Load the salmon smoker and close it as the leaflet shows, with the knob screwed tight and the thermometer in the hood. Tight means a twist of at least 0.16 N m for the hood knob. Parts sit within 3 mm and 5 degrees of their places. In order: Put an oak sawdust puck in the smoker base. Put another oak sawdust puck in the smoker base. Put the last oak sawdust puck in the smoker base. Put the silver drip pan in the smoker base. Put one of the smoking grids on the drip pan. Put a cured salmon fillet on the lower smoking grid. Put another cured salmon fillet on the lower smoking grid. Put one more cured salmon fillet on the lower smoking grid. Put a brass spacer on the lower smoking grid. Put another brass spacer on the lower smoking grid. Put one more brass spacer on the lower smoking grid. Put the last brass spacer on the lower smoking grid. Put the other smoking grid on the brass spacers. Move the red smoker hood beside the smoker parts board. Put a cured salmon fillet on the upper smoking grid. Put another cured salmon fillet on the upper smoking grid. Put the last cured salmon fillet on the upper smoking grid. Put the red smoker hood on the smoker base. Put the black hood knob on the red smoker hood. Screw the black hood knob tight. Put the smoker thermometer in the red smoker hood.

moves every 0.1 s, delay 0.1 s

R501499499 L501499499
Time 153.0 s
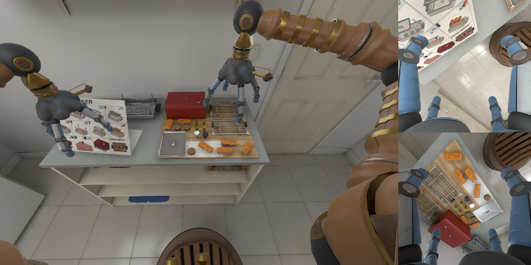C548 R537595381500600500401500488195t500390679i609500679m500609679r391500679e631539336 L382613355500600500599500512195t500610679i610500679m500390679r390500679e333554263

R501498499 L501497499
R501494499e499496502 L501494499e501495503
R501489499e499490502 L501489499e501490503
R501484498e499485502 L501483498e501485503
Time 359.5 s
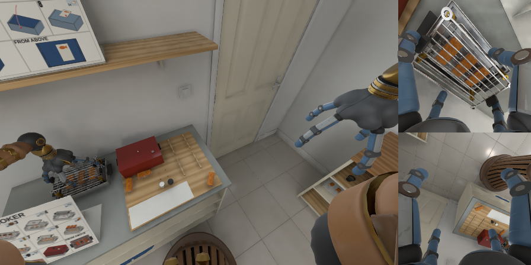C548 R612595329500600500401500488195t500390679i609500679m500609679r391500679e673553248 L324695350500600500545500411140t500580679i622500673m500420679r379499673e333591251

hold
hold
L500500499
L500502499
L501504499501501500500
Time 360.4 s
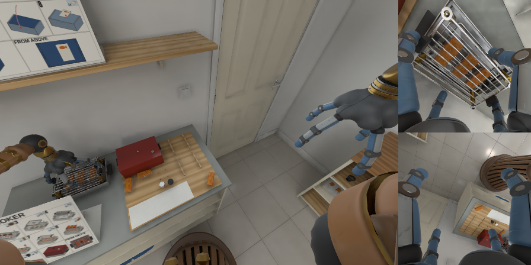C548 R612595329500600500401500488195t500390679i609500679m500609679r391500679e673553248 L323698350500600500545500410140t500580679i622500673m500420679r379499673e334593251

L501507499
L500504499
hold
hold
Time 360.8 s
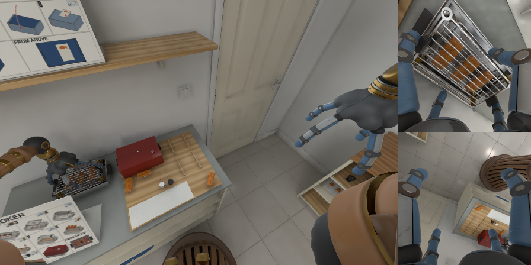C548 R612595329500600500401500488195t500390679i609500679m500609679r391500679e673553248 L323702350500600500545500411140t500580679i622500673m500420679r379499673e334596252

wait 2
Li505500497r495500497
Li508500495r492500495
Li510500494r490500494
L501500499i505500497r495500497
L501500499i499500501r501500501
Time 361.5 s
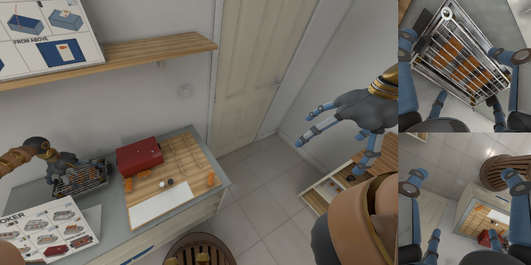C548 R612595329500600500401500488195t500390679i609500679m500609679r391500679e673553249 L323702350500600500545500411140t500580679i628500669m500420679r372499669e334596252

Li495500503r504500503
hold
hold
hold
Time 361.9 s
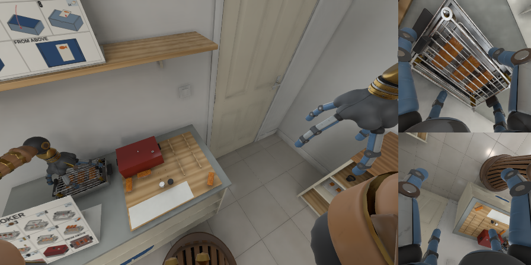C548 R612595329500600500401500488195t500390679i609500679m500609679r391500679e673553249 L323702350500600500545500411140t500580679i626500670m500420679r374499671e334596252

L501488499r501501500e498491502
L504478500
L518481507
L535489515
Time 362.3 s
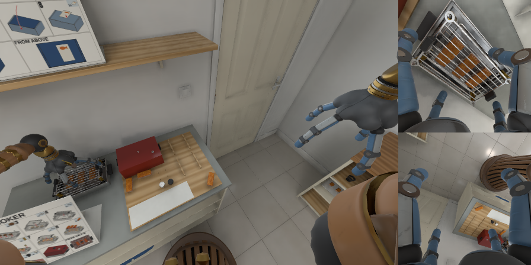C548 R612595329500600500401500488195t500390679i609500679m500609679r391500679e673553249 L327696351500600500545500411140t500580679i626500671m500420679r375500671e334592252

L543492520e503499521
L545493521e504499523
L545494521e505500525
L545494520e505499524
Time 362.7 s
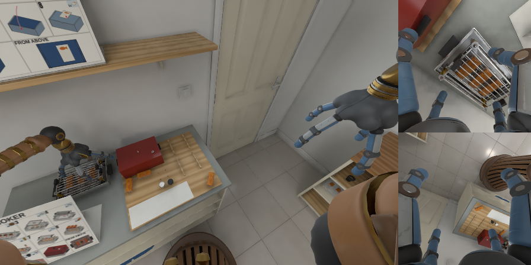C548 R612595329500600500401500488195t500390679i609500679m500609679r391500679e673553249 L344693359500600500545500411140t500580679i626500671m500420679r375500671e334592259

L544493519e506500525
L544493519e508502528
L545494520e510503529
L545494520e511503530
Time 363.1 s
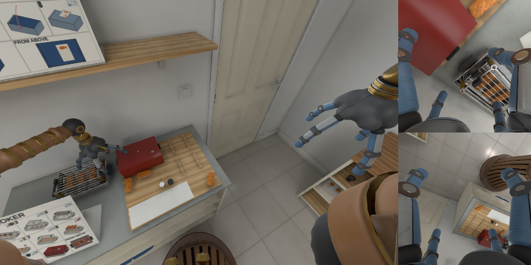C548 R612595329500600500401500488195t500390679i609500679m500609679r391500679e673553248 L364691369500600500545500411140t500580679i626500671m500420679r375500671e337592270

L545494520e512501531
L544494520e514502532
L544493520e516503533
L544494519e517503532
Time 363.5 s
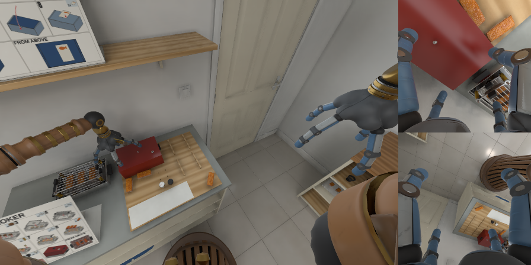C548 R612595329500600500401500488195t500390679i609500679m500609679r391500679e672553248 L383688378500600500545500411140t500580679i626500671m500420679r375500671e342592283

L542494518e518502532
L538496517e518502529
L526502511
L513508505
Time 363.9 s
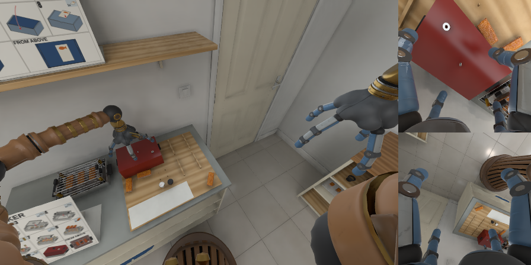C548 R612595329500600500401500488195t500390679i609500679m500609679r391500679e672553248 L401687386500600500545500411140t500580679i626500671m500420679r375500671e349593297

L503507500501499499500
hold
hold
hold
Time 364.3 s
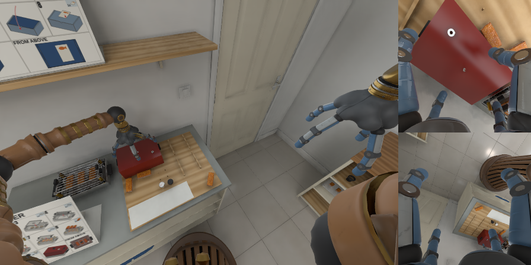C548 R612595328500600500401500488195t500390679i609500679m500609679r391500679e672553248 L403689387500600500546500411140t500580679i626500671m500420679r375500671e351595298

hold
hold
hold
L499500499
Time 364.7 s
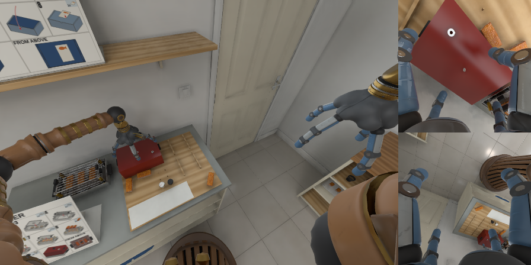C548 R612595329500600500401500488195t500390679i609500679m500609679r391500679e672553248 L403689387500600500545500411140t500580679i626500671m500420679r375500671e351595298

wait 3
Lt500501500i501500500m500499500r499500499
Lt500509501i506500497m500491501r493500497
Lt500519502i510500494m500481502r491500495
Lt500524500i516500490m500475500r486500492
Lt500518499i512500492m500479498r485500489
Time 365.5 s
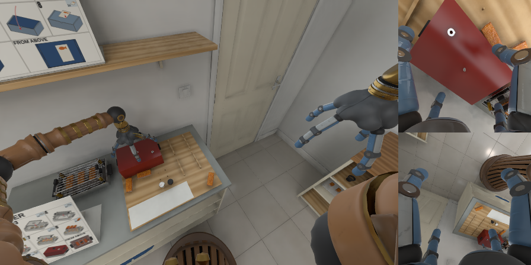C548 R612595329500600500401500488195t500390679i609500679m500609679r391500679e672553248 L403689387500600500545500411167t500594681i633500667m500407681r368500667e351595298

Lt500511498i509500493m500488498
Lt500507499i504500496
Lt500505499
Lt500501500i502500498
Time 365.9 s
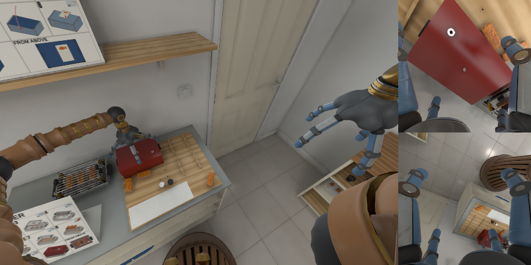C548 R612595329500600500401500488195t500390679i609500679m500609679r391500679e672553248 L403689387500600500545500411195t500610679i644500659m500390679r355500658e351595298

hold
L500505499
L500515499
L501523499
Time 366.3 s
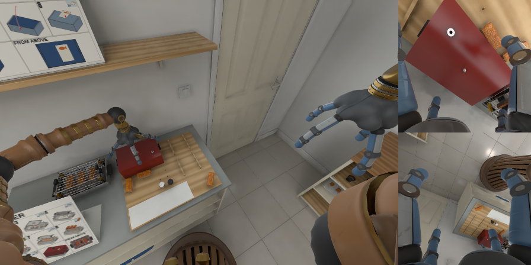C548 R612595329500600500401500488195t500390679i609500679m500609679r391500679e672553248 L403691387500600500545500411195t500610679i646500657m500390679r355500657e351596299

L501527499500500500500e508512506
L499524499
L499518499
L500510499
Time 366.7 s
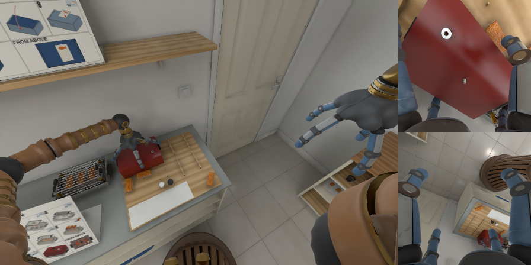C548 R612595329500600500401500488195t500390679i609500679m500609679r391500679e672553248 L403702387500600500545500411195t500610679i646500657m500390679r355500657e354601299

L500504498
hold
L499499499
hold
hold
